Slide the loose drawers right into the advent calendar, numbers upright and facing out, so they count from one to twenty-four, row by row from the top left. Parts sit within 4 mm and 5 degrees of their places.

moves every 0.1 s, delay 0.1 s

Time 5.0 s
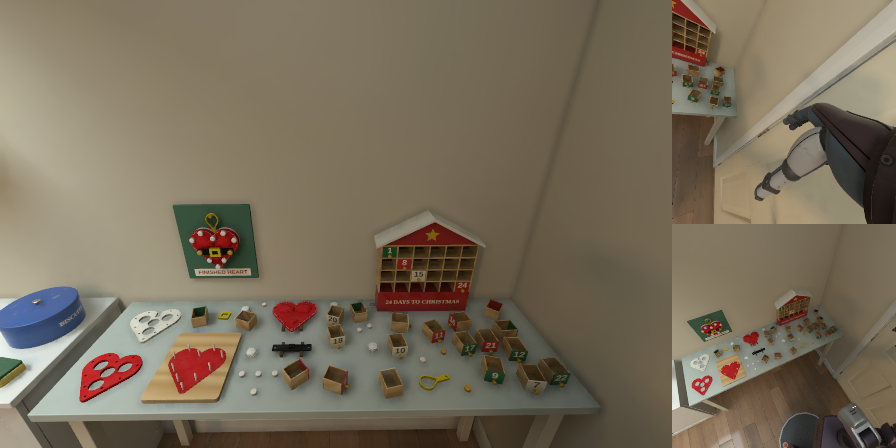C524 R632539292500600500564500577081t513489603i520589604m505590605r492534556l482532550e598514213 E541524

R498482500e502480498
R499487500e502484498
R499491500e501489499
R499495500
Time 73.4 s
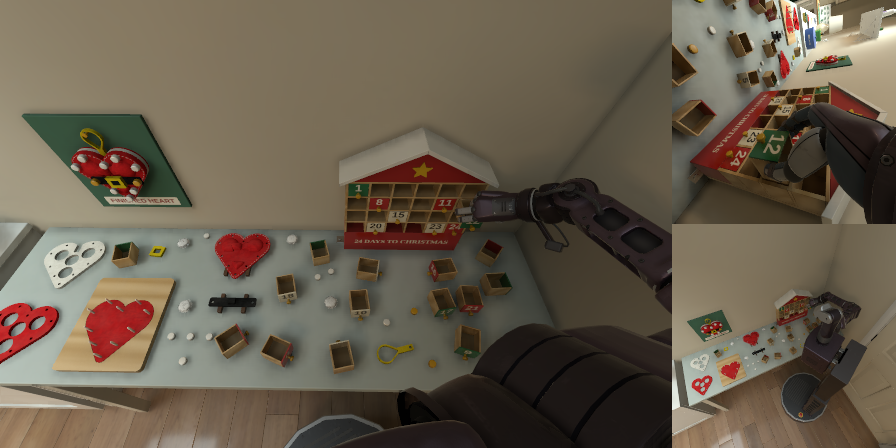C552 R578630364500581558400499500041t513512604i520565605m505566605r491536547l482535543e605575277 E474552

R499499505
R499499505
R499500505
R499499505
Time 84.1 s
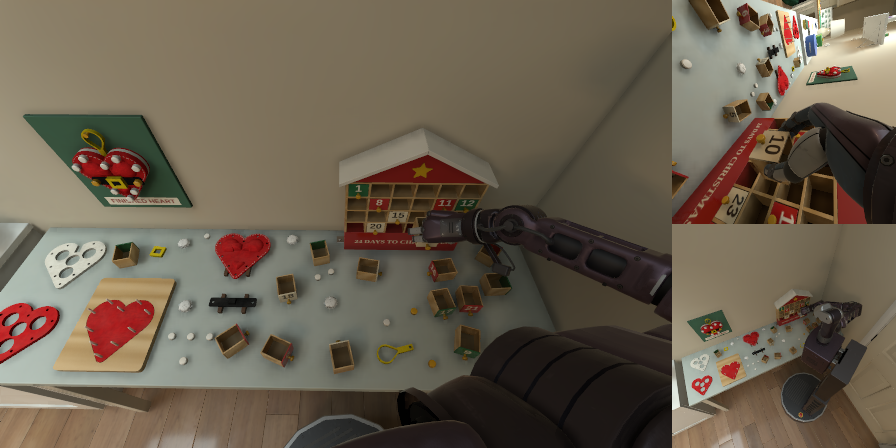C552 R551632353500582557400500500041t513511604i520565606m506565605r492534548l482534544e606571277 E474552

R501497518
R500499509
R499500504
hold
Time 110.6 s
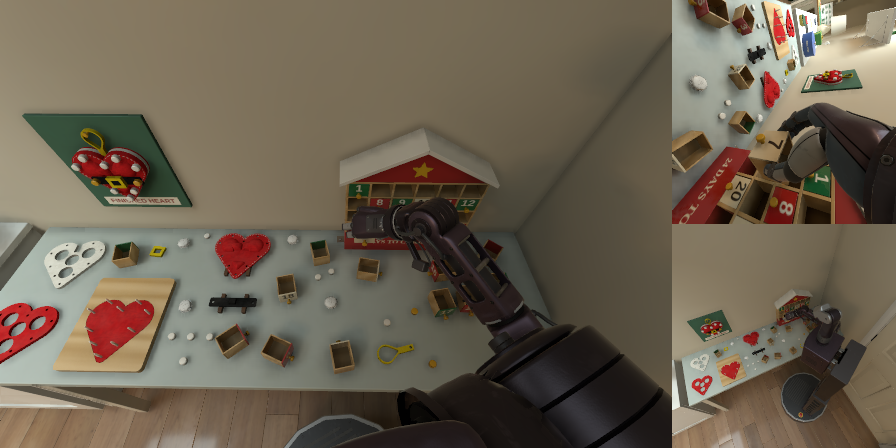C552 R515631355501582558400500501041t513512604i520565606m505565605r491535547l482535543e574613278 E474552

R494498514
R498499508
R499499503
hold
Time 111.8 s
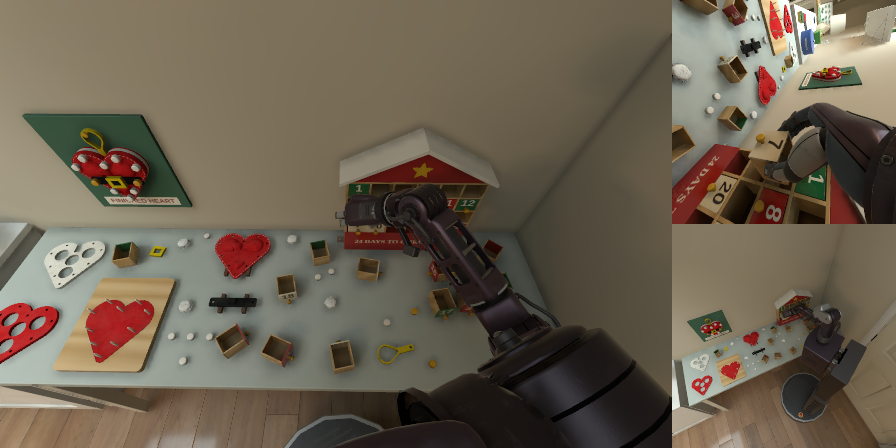C552 R512630360501581558400500501041t513512604i520565606m505565605r491535547l482535543e570612285 E474552

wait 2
R499499500
R499499502499500500500
R499499504499499501500t500520497i498490498m500491498r500501499
R500499504
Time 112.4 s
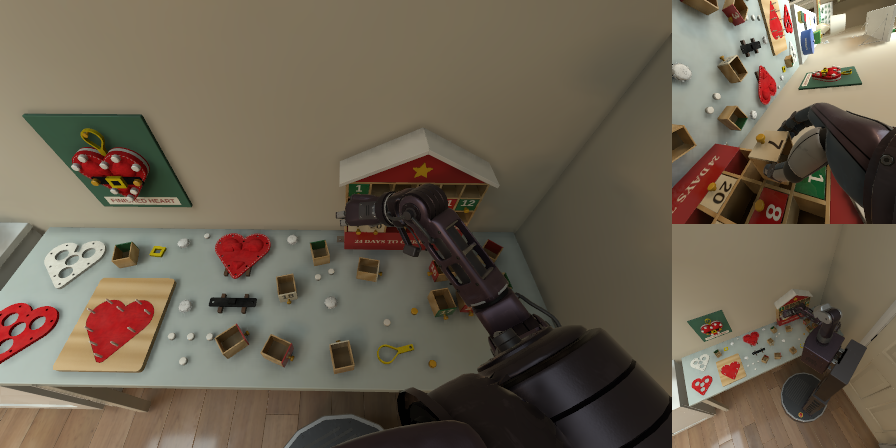C552 R512630361501582558400500501041t513512604i520565606m505565605r491535547l482535543e570612285 E474552

R500499505
R500500505
R499500505
R499500504
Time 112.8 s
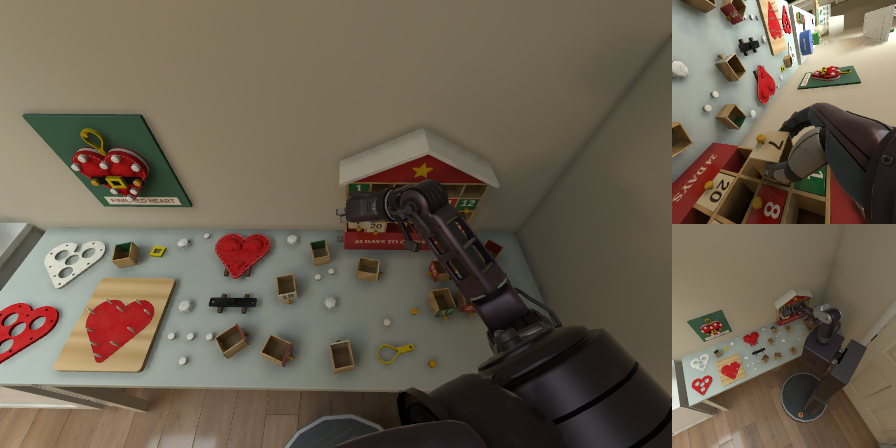C552 R513630363499582557400499500041t512511605i519565605m505565605r491536547l482535543e570612287 E474552

R499499505
R499499505
R499499505
R499500505
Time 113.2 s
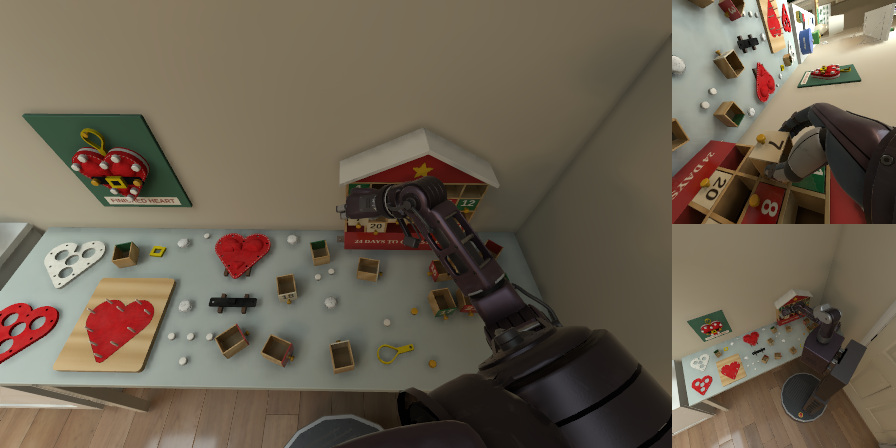C552 R513630365499582557400499500041t512511605i519565605m505565605r491536547l482535543e569611288 E474552

R500500505
R500499505
R500499505
R499500505
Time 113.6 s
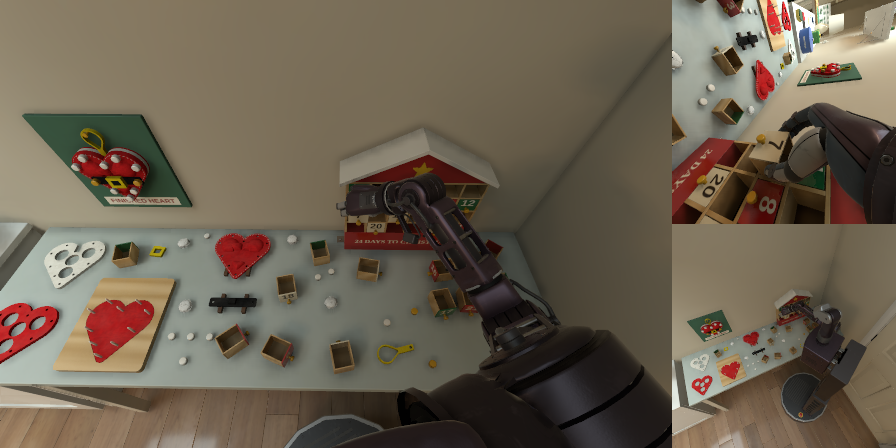C552 R513630367499582557400499500041t512511605i519565605m505565605r491536547l482535543e568611290 E474552

R499500505
R499499505t502520497
R499499505
R499499504
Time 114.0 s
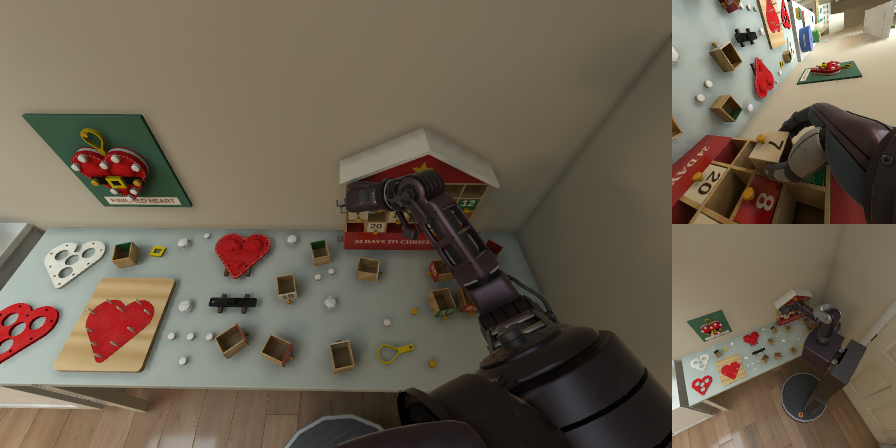C552 R513630370499582557400499500041t512512605i519565605m505565605r491536547l482535543e567610292 E474552

R499500503
hold
R499499500
hold
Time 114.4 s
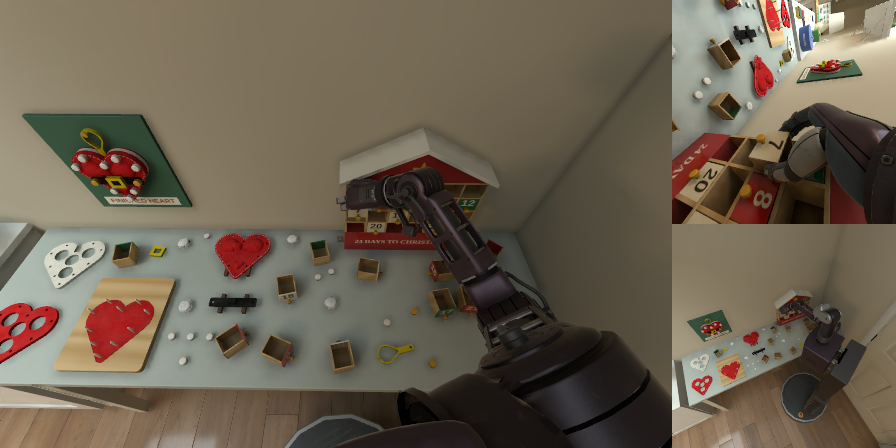C552 R513630371499582557400499500041t512512605i519565605m505565605r491536547l482535543e567610293 E474552

hold
Rt502515498i500493499m500493499
R500500499t501505500i500498500m500498500
Rt500499500i500501500m500501500
R500500498499500500500t499497500i500503500m500503500
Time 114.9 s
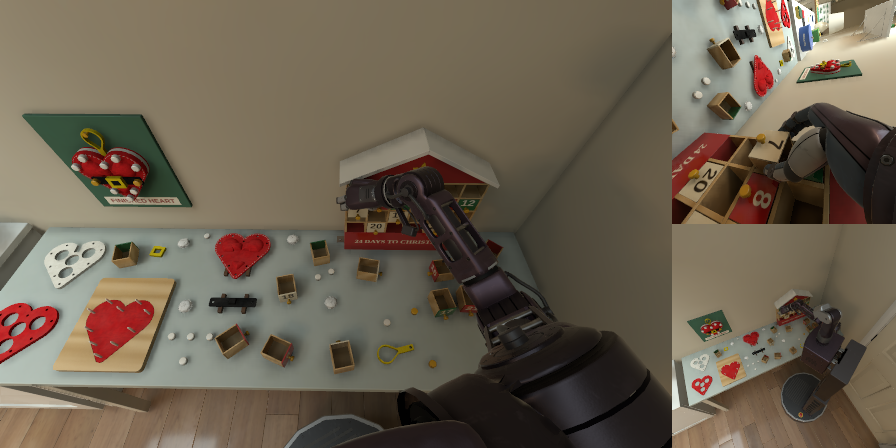C552 R513630371499582557400499500042t513511605i519565605m506566606r491536547l482535542e567610293 E474552

R499499496t500495500i499505500m500505500
R499499493500500500500t500491500i500509500m500509500r500499503l500499503
R499500488502500500500t500494500
R499500483504500500500i501504500r500499505l500498505
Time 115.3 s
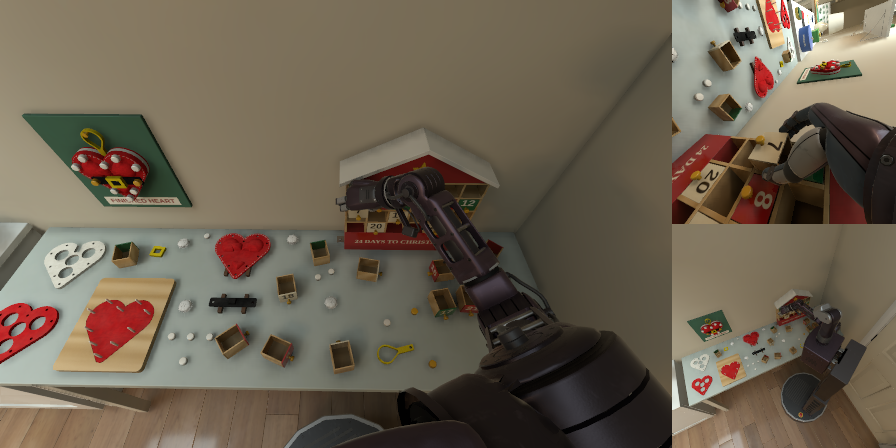C552 R513630370499582557400499500054t512505605i519571606m506572606r491536547l482535543e567610292 E474552

R499500481507500500500l500499502
R501501482510500499500t500501500l500500501
R507502487512500499500r500500502l501500501
R512502493512501499500
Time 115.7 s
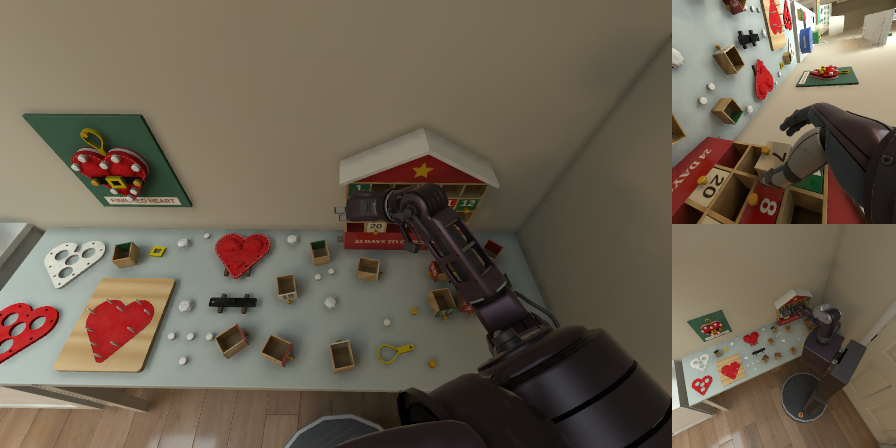C552 R513630364499577564400499500061t512502605i520575606m506576606r492534552l481533547e570613284 E474552

R515502498511501500500r500500502l500500501
R515501501510500500500l500500501
R510501506507500499500l500500501
R504500511504500499500r500500501l500500501
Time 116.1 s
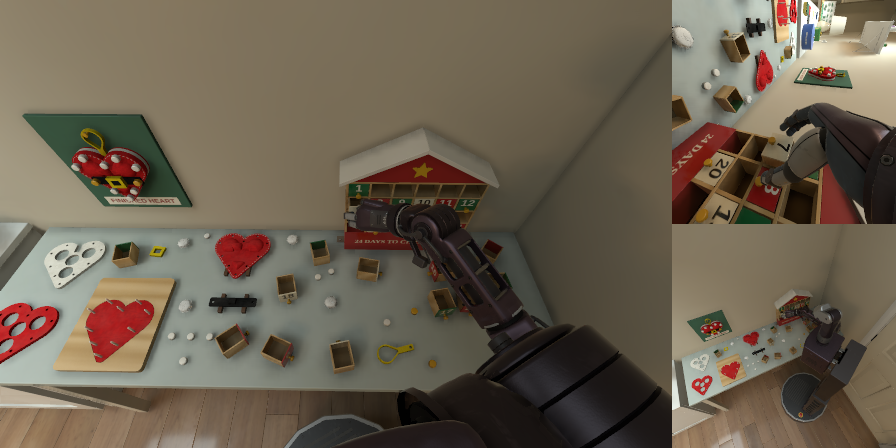C552 R519631363500566575400499500060t512503605i520575606m506576606r492534554l482533548e574613276 E474552

R500500514502500500500l500500501e500496511
R499500515r500499501e500496513
R500500514l501500501e499496513
R499500512
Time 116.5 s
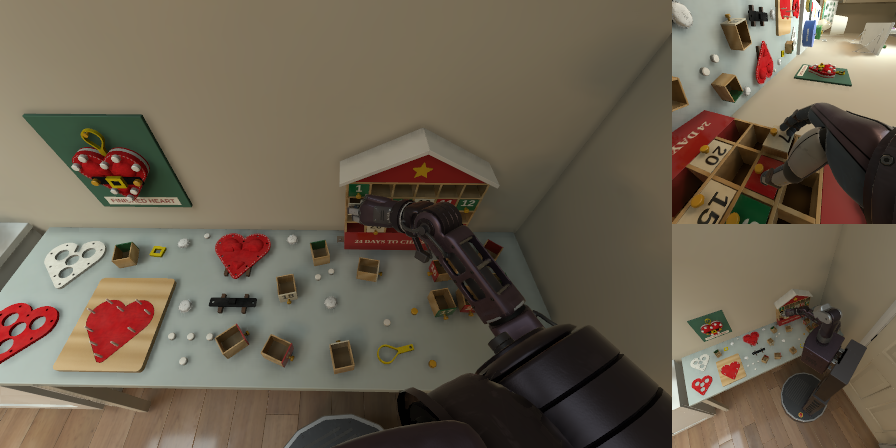C552 R520631368500563578400500500060t512503605i520575606m506576606r492534555l482533549e574612279 E474552

R499500508
R499499505
hold
R499500501m499500500
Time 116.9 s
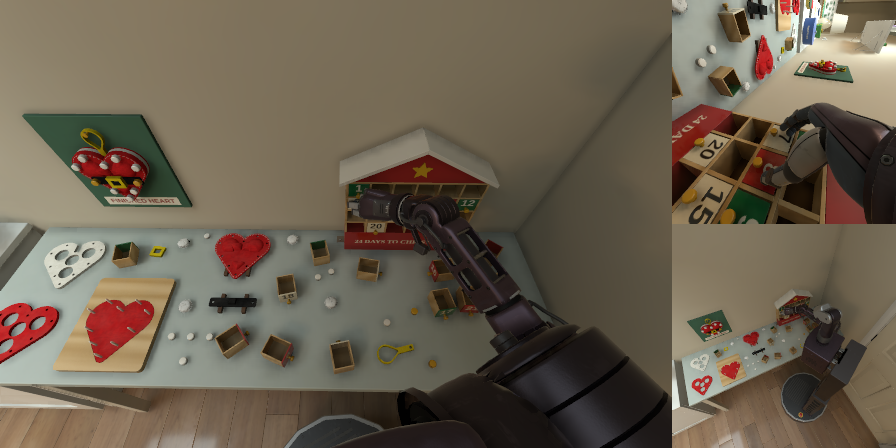C552 R520631372500563578400500500060t512503605i520575606m506575605r492534556l482533550e574612282 E474552

hold
R499500501
hold
R499500495m498501500
R498500484
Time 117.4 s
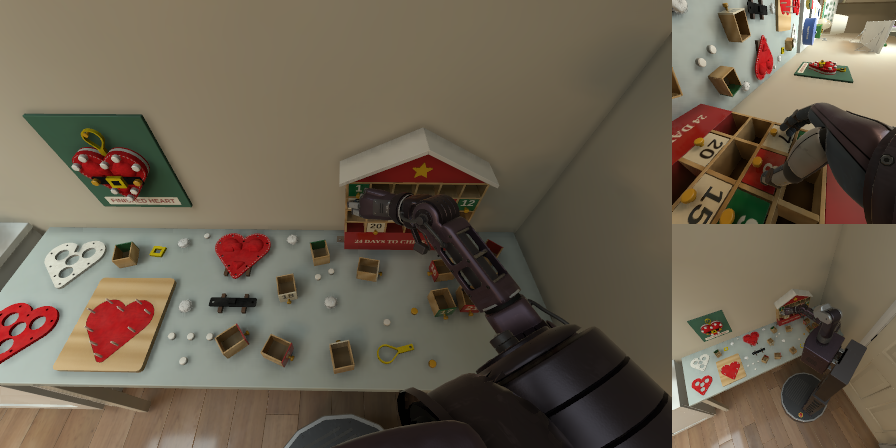C552 R520631372500563578400500500060t512503605i520575606m506575605r492534556l482533550e573612282 E474552

R492503472496499500500
R483504464490498499500m501500500
R471508464485496499500
R460514469481495498500
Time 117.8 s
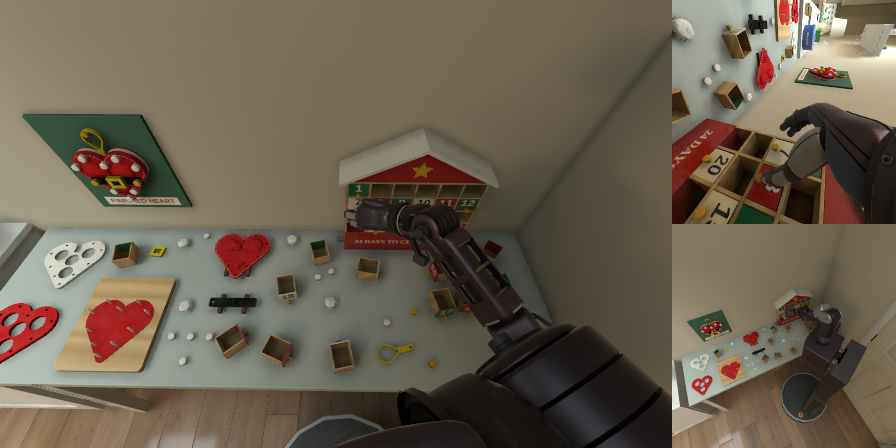C552 R517632362499568574400500499060t512503605i520575606m504576605r492534556l482533550e574613277 E474552

R453519474482494498500e476508515
R451522478486493498500
R451524478491493499500
R451524478496493500500
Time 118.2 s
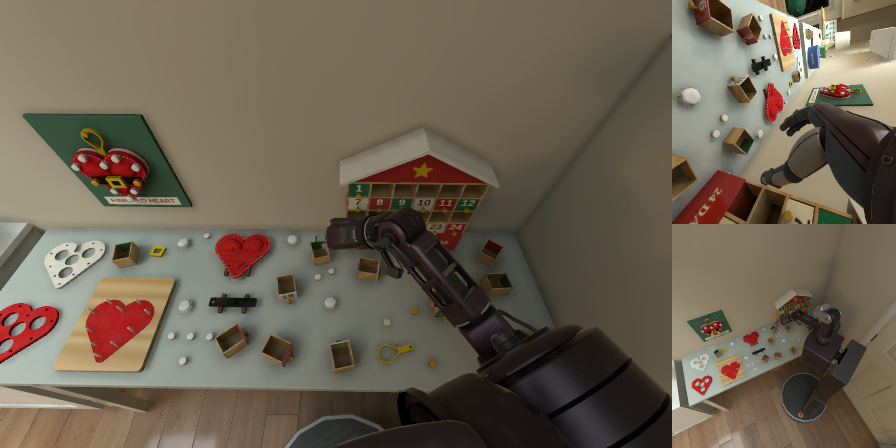C552 R500639350497583556400502491060t512503605i520575606m505576605r492534556l482533550e565617280 E474552

R450526477500493501500
R451526479502493502500
R456528481503494502500
R465528485503496502500
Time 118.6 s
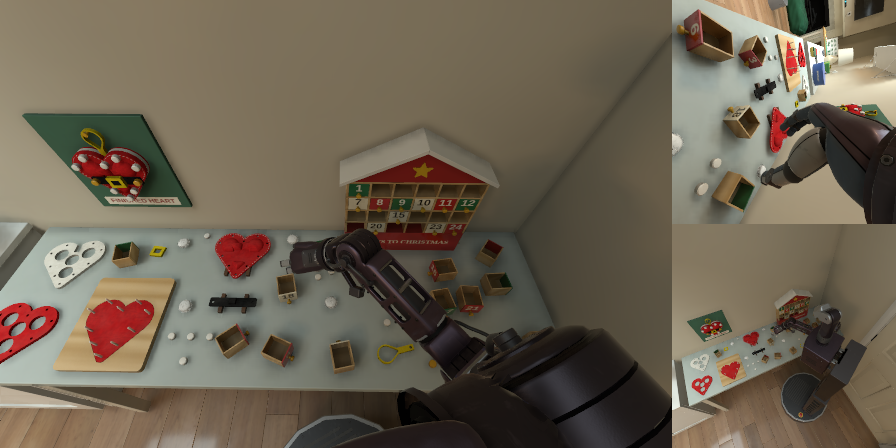C552 R481650342491584554402501482060t512503605i520575606m505576605r492534556l482533550e552622278 E474552

R476527489502497501500
R486524494e493502498
R493518497
R497511499
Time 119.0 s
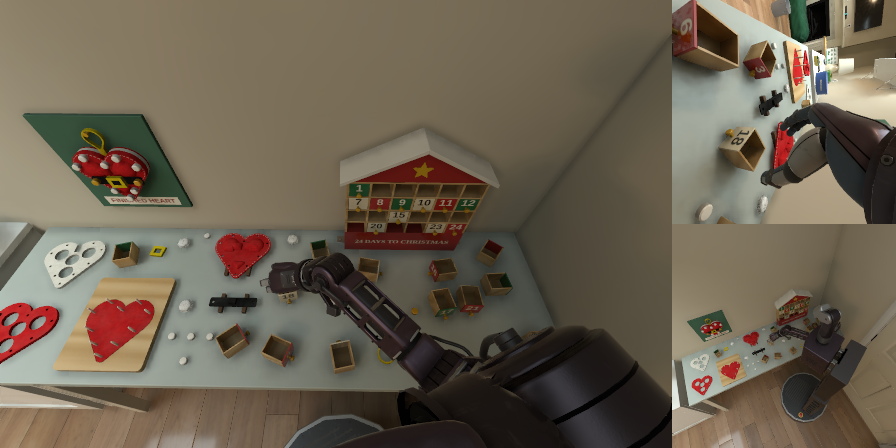C552 R470661337487582555403500477060t512503605i520575606m505576605r492534556l482533550e545624275 E474552

R499505499
R499502499
hold
hold
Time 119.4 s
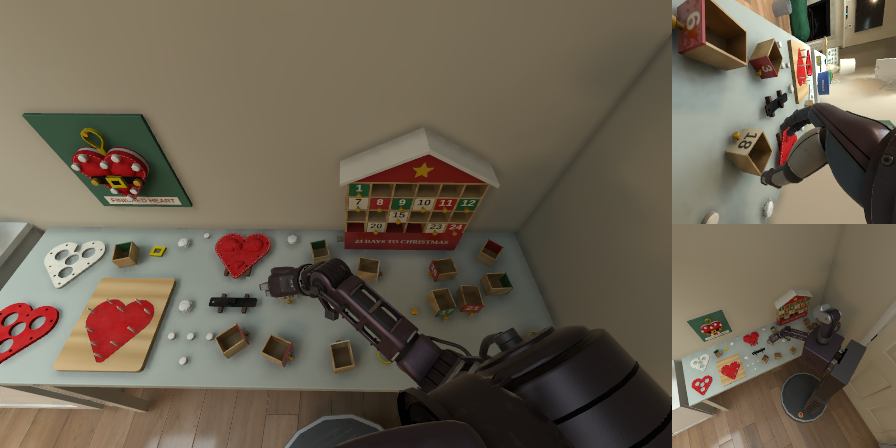C552 R469664337487582555403500477060t512503605i520575606m505576605r492534556l482533550e545624275 E474552

hold
R499509499
R499519499
R499524499
R499522500t500502500i500496500m500496500
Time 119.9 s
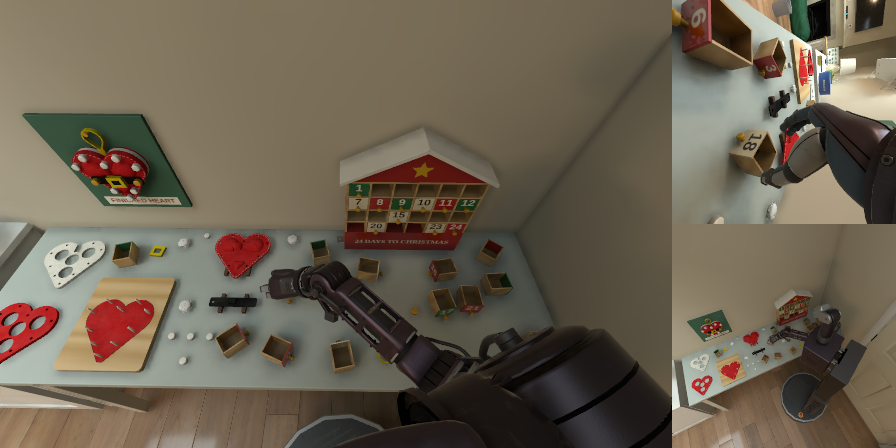C552 R469667337487582555403500477060t512503605i520575606m505576605r492534556l482533550e544624274 E474552

R500517500501500500500
R500511499t500503500
R500505499t501500500i500500499
Rt501506500i500497500m500496500r500500499l500500499
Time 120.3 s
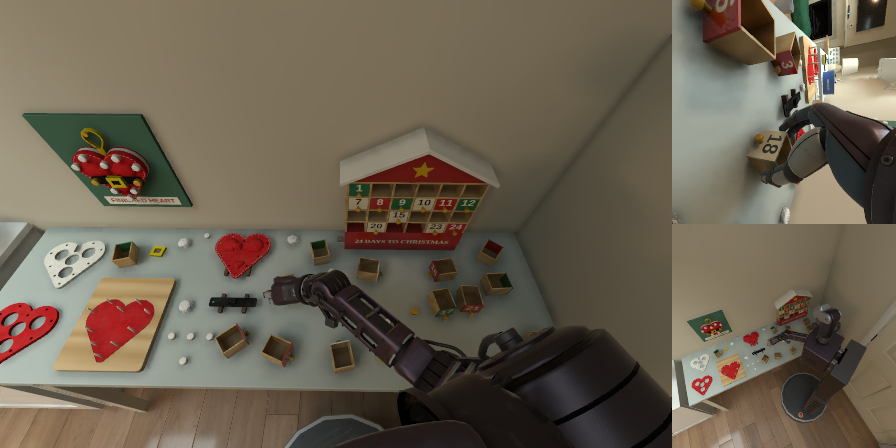C552 R469674337487582556403500477055t512505605i520572606m505572605r492534556l482533550e543625274 E474552

Rt500501500i500499500m500498500l500499500
Rt500507499i500495500m500496499r500500498l500500499
Rt500503500i500495500m500495500r500500501l500500501
Rt500504500i500495500r500500501
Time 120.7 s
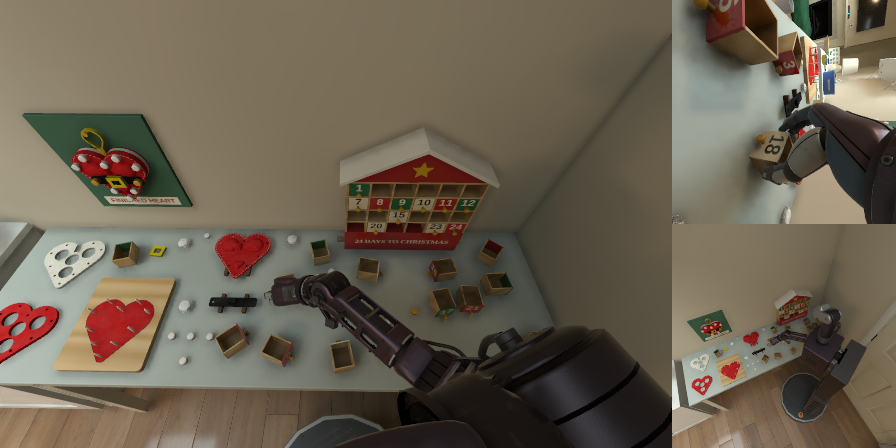C552 R469675337487582556403500477048t513509605i520569605m505569605r492533555l482533550e543625274 E474552

Rt499500500i500499500m500498500
Rt500508499i500498500r500500499l500500499
Rt501515498i499495500m500496499r500500497l500500498
Rt502520497i499492499m500493498l501500498
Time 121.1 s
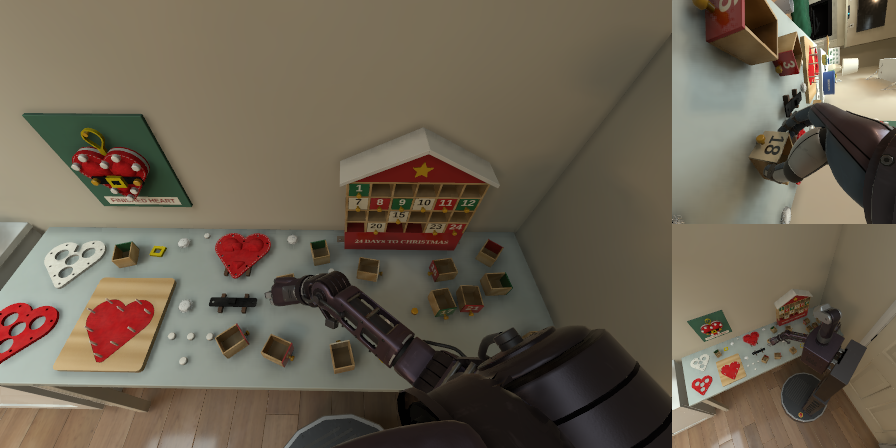C552 R469675337487582556403500477043t513511605i520567605m505567605r492533555l482533550e543625274 E474552

Rt501517497i499491499m500492498r500500497l501500498
Rt501518497i499489499m500489498l501501498
Rr500500498
Rm499490498r500500498l500500498
Ri500490498r500500498l500500498
R501495500
R504484500r500501498l500500498
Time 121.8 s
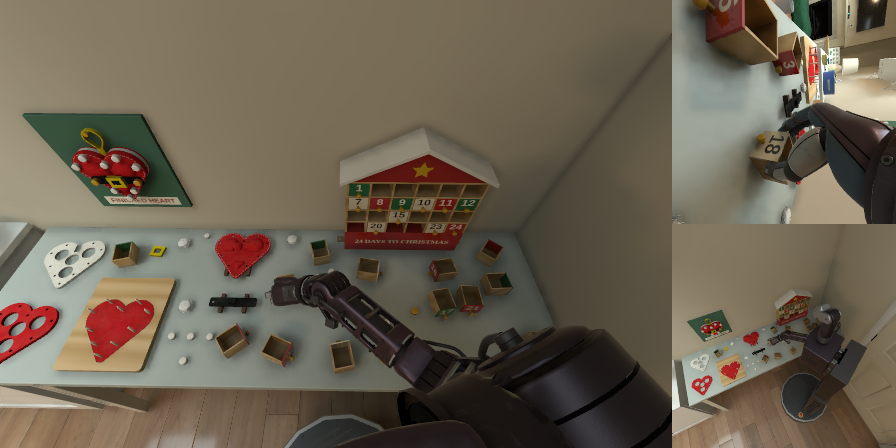C552 R469675337487582556403500477041t513512605i520566606m505566605r492533550l482533546e543625274 E474552

R514474501
R528470503500502500500
R543472505500503500500e539491499
R554478506500503500500r500501499l500501499e548487499
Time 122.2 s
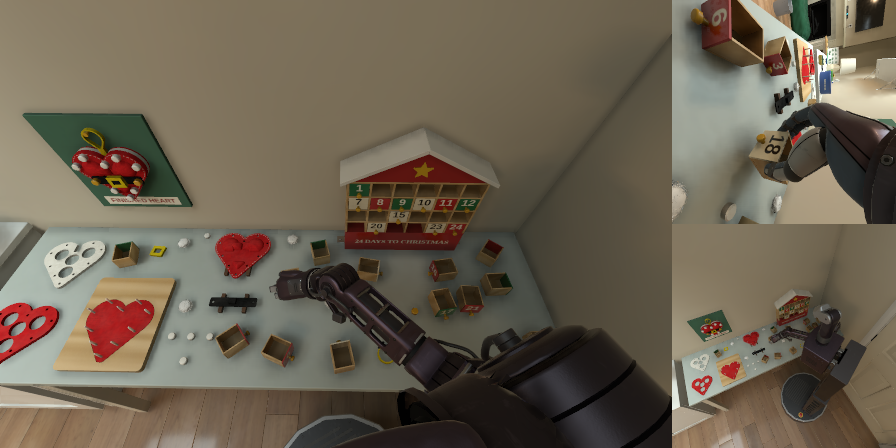C552 R475666338487582556402500478041t513512605i520566605m505566605r492534548l482533544e549624273 E474552

R560484507500503500500e551482498
R562488507500504500500
R562489507500504500500
R562489507500504499500r499501499l500501500
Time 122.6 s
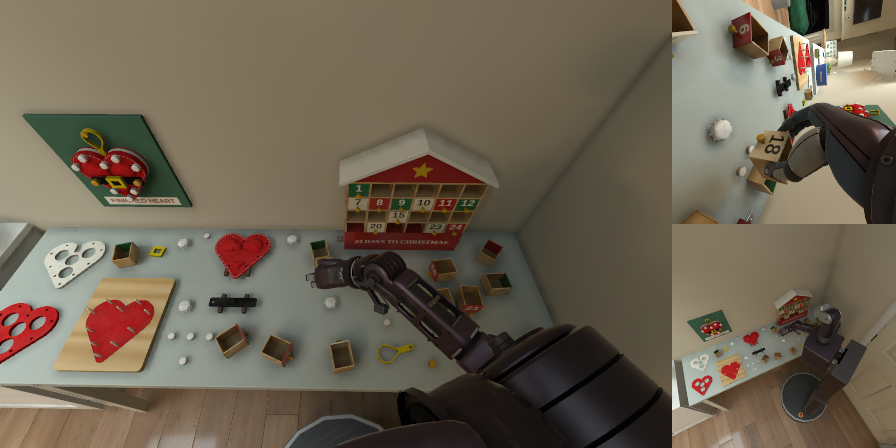C552 R498659341490582557402499483041t513512605i520566605m505566605r492535548l482534543e568618272 E474552

R562488508500504499500
R563488508500504500500
R562488508500504500500
R562488508500505500500
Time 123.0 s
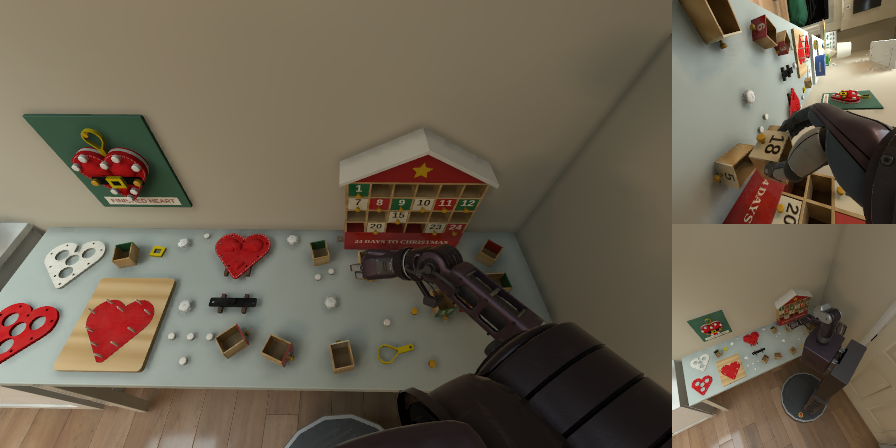C552 R524654344493582557401500488041t513512605i520566605m505566605r491536547l481535543e585607270 E474552

R561487507500505499500
R561487508500505499500
R561486508500504499500
R561486509500504500500
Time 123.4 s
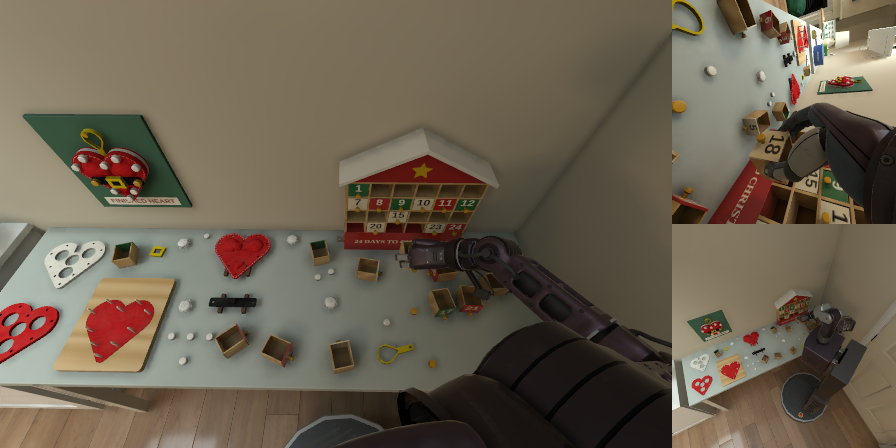C552 R549649347497582557400500494041t513512605i520566605m505566605r491536547l481535543e596595266 E474552

R556486512500504500500
R548488517500504500500
R534492520500503499500
R520495521
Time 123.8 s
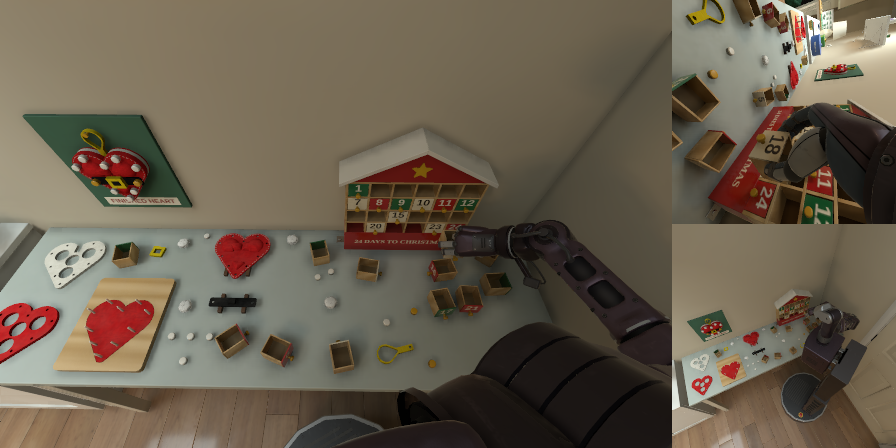C552 R572644353499582558400499499041t513512605i520566605m505566605r491536547l481535543e599591266 E474552

R509497517
R503498512
R500499506
hold
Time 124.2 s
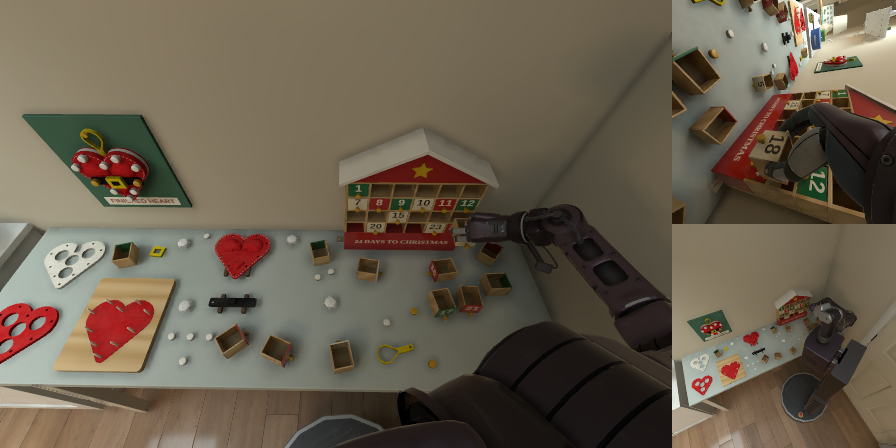C552 R578642359500582557400500500041t513512605i520566605m505566605r491536547l481535543e599590272 E474552

hold
hold
R499500501
R499499503501500500500
R499498505502499501500
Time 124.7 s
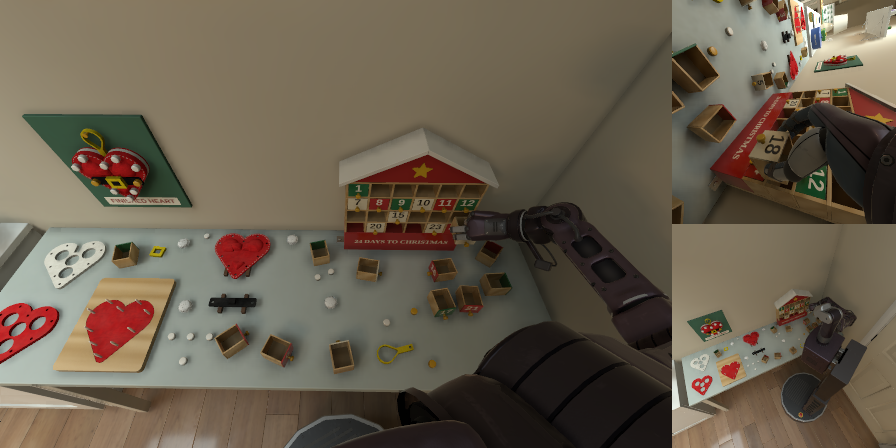C552 R578642360500582557400500501041t513512605i520566605m505566605r491536547l481535543e599590273 E474552

R499499505
R499499506501500500500
R499499506
R498499506
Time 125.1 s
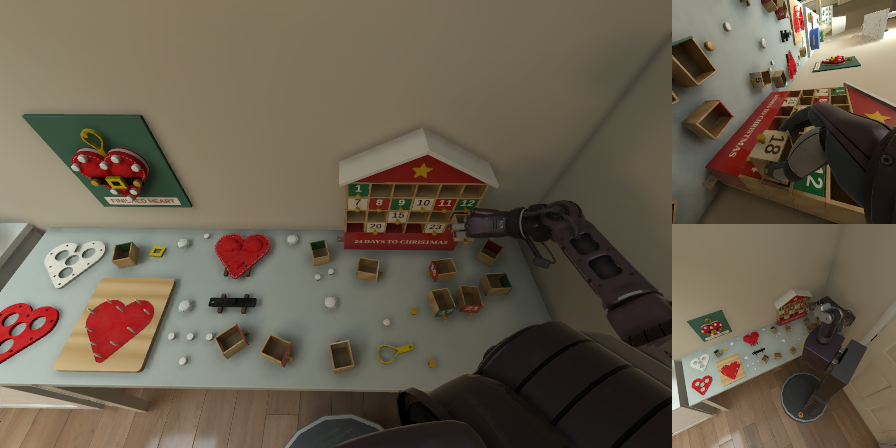C552 R578642362499581559400499500041t513512605i520566605m505566605r491536547l481535543e598590275 E474552

R498500505
R499500505
R499499506
R499499506
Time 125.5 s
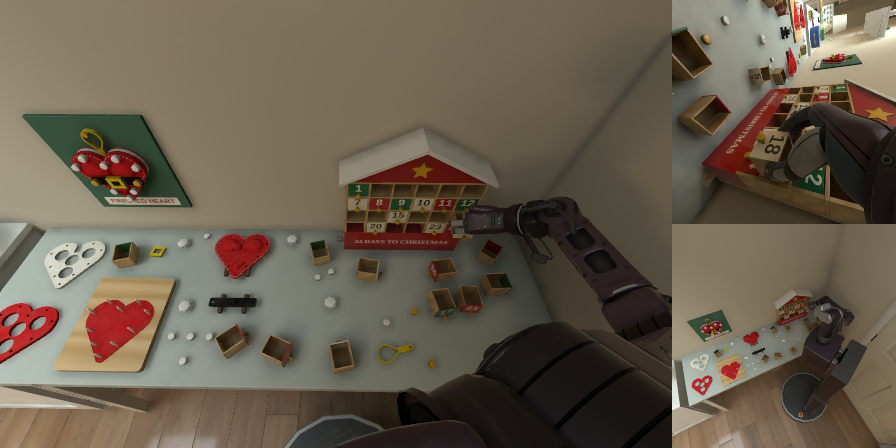C552 R578642365500581559400499500041t513512605i520566605m505566605r491536547l481535543e597590277 E474552

R499500506
R499500505
R499499505
R499499505
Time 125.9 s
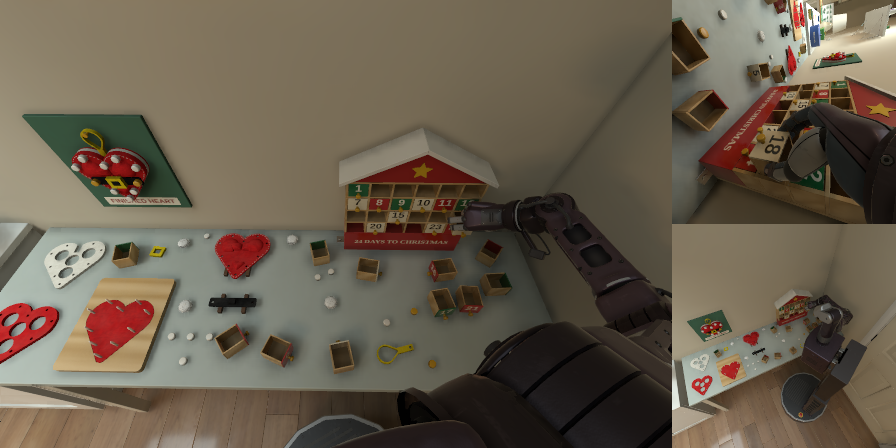C552 R578642367500581559400499500041t513512605i520566605m505566605r491536547l481535543e596590280 E474552

R499499506
R499499506
R499499505
R499499504
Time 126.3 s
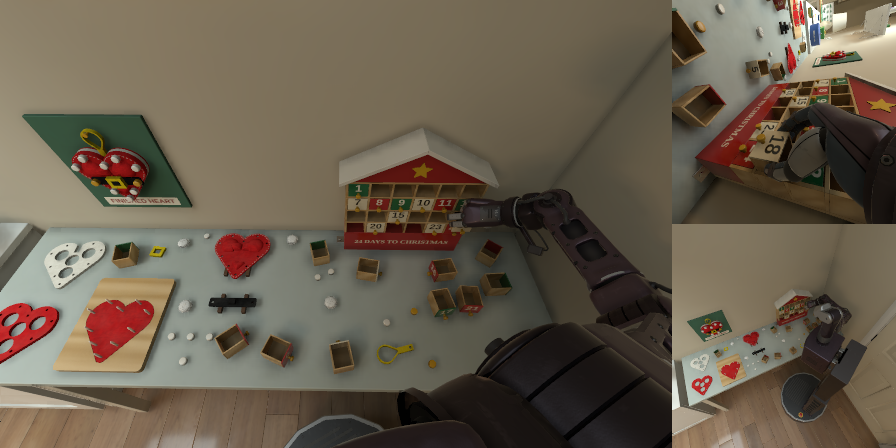C552 R578642370500581559400499500041t513512605i520566605m505566605r491536547l481535543e595590282 E474552

R499500502
hold
hold
Rt501512498i499494499m500494498
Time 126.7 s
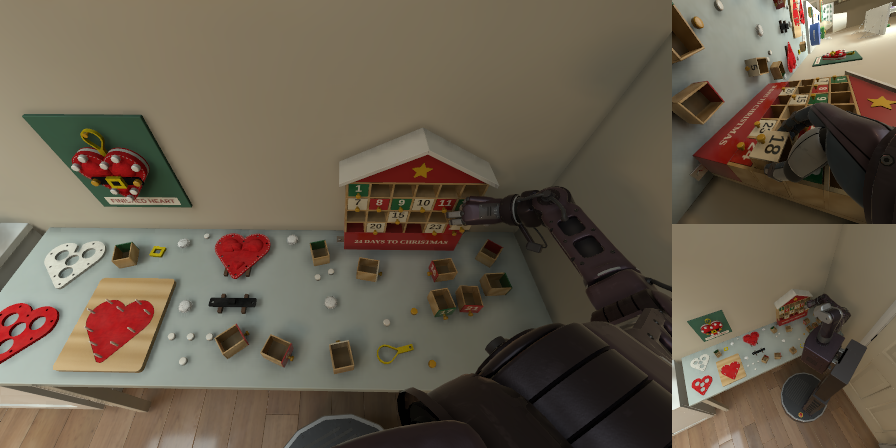C552 R578642371500581559400499500041t513512605i520566605m505566605r491536547l481535543e594590284 E474552

Rt500502500i500499500m500499500
R498500499t500498500i500502500m500502500
Rt500497500i500504500m500504500
R499500497t500493500i500508500m500508500r500499501l500500501
